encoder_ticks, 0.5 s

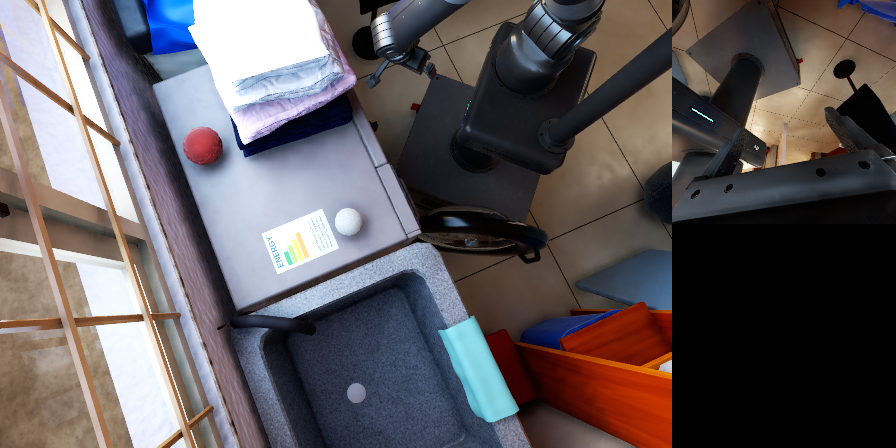R joints -60 22 -32 138 -2 46 -51, 317 106 831, -23 -37 -90, 96 -21 -16, 110. Camera 271 725 1815, 7 -17 -98, -93 -37 0
1366,2300,1681,3613,2028,2570,1471,110

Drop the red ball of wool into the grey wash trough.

1157,2206,1745,3559,1975,2750,1621,110
